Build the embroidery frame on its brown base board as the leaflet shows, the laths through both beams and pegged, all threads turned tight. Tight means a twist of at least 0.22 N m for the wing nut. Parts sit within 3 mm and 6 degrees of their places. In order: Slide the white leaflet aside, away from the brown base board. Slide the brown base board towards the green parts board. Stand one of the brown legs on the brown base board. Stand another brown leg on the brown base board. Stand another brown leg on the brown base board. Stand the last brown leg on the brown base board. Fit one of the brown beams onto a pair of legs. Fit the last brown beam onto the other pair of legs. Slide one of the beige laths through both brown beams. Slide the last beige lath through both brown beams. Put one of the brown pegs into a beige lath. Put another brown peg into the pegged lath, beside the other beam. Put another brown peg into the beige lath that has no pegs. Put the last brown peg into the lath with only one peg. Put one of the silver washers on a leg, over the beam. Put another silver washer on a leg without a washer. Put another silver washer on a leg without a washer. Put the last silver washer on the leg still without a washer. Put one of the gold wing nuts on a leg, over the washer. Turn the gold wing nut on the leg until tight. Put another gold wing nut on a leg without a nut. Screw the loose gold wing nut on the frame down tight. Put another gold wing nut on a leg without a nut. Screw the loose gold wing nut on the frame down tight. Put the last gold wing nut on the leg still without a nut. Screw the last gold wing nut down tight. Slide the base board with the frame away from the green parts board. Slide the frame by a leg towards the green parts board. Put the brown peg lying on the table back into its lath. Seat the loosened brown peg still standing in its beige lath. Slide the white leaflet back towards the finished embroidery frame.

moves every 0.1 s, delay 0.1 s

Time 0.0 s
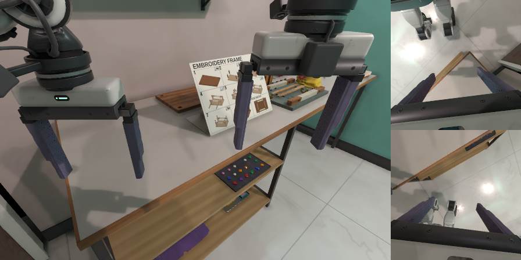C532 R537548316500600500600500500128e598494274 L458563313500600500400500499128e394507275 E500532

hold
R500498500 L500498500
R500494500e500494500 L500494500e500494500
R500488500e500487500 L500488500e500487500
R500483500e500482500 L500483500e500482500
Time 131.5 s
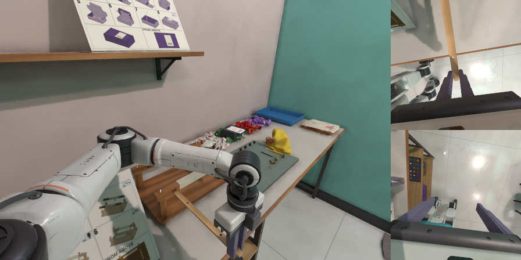C524 R590551259500600500566500425128e599497185 L527625330501600500576500565019e454554348 E549524

hold
L499500501
L498499503500499500500
L498499504
L498500504
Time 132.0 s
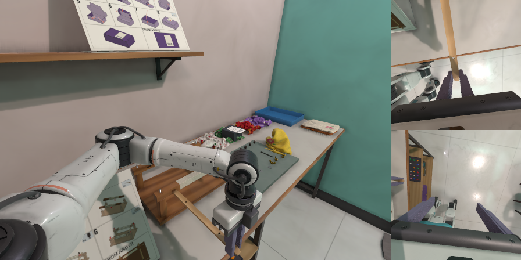C524 R590551259500600500566500425128e599497185 L527624331500600500575500566019e453554348 E549524

L497500504
L496500503
L497500503
L497500504
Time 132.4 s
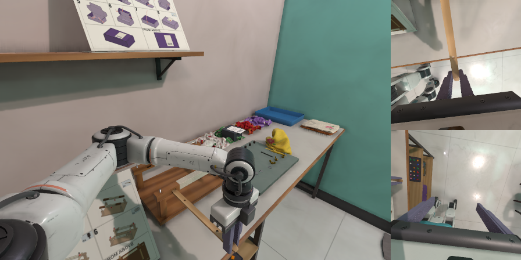C524 R590551259500600500566500425128e599497185 L525624333501600499575500566019e451554347 E549524

L497500504
L496500504
L496500504
L497500503
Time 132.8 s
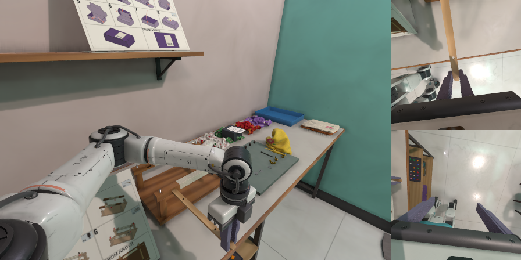C524 R590551259500600500566500425128e599497185 L524624335500600500575500566019e449554347 E549524

L498500502
hold
hold
hold
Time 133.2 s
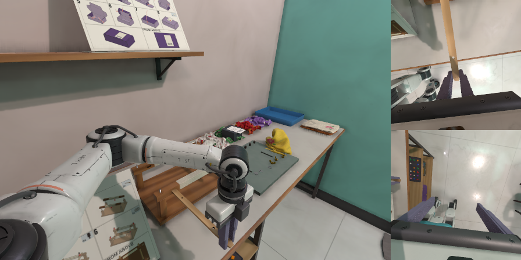C524 R590551259500600500566500425128e599497185 L523624336500600500576500566019e448554347 E549524

L494500507
L488500514
L483500520
L481500523
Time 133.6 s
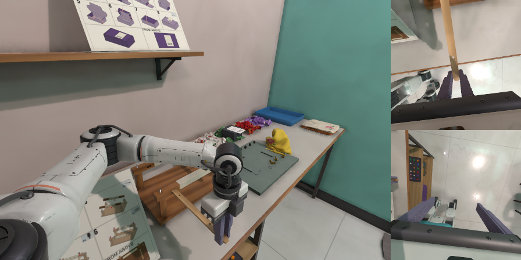C524 R590551259500600500566500425128e599497185 L519624340501600500576500566019e445553347 E549524

L480500524
L479500524
L479500524
L479500524
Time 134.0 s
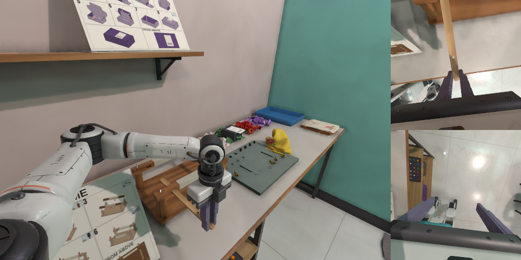C524 R590551259500600500566500425128e599497185 L510624351501600499575500566019e436552345 E549524

L479500524
L479500525
L480500525
L480500524
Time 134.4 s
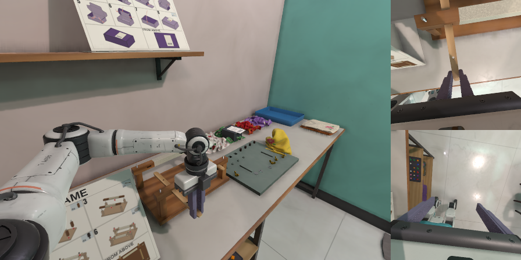C524 R590551259500600500566500425128e599497185 L500624363501600499575500566019e428550342 E549524

L484500519
L488500514
L494500507501500501500
L498500502
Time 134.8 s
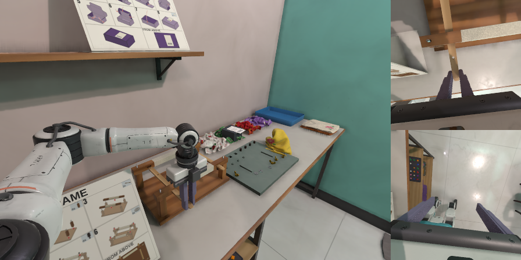C524 R590551259500600500566500425128e599497185 L495624369500600500575500566019e425550341 E549524

hold
hold
L499500501
L498500503
L497500504
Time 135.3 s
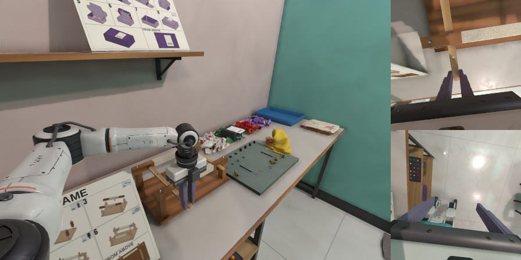C524 R590551259500600500566500425128e599497185 L494624370500600500575500566019e425550341 E549524

L497500504
L496500504
L496500505
L496500505
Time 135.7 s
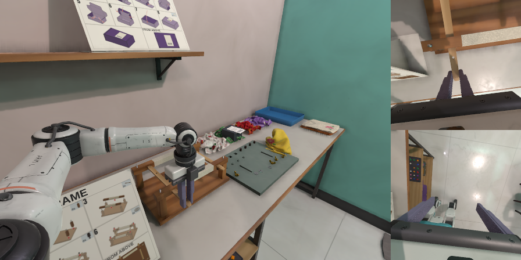C524 R590551259500600500566500425128e599497185 L493624371500600500575500566019e425550341 E549524

L497500504
L497500504
L496500504
L496500504
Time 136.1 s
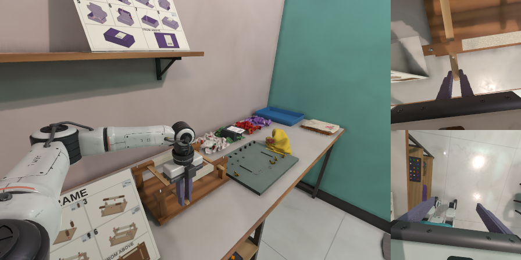C524 R590551259500600500566500425128e599497185 L491624373500600500575500566019e424550340 E549524

L497500504
L497500504
L496500504
L496500505
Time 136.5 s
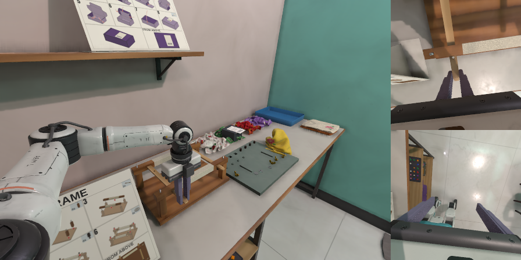C524 R590551259500600500566500425128e599497185 L490624375500600500575500566019e423549340 E549524

L496500505
L497500504
L497500504
L496500504
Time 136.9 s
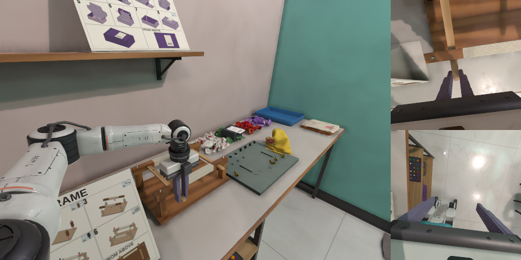C524 R590551259500600500566500425128e599497185 L488624377500600500575500566019e423549340 E549524

L496500504
L496500505
L496500505
L496500504
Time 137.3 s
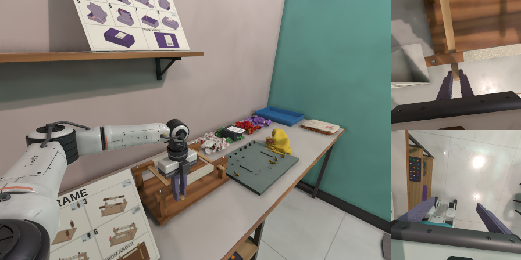C524 R590551259500600500566500425128e599497185 L487624379500600500575500566019e423549340 E549524

L497500504
L497500504
L497500504
L496500505
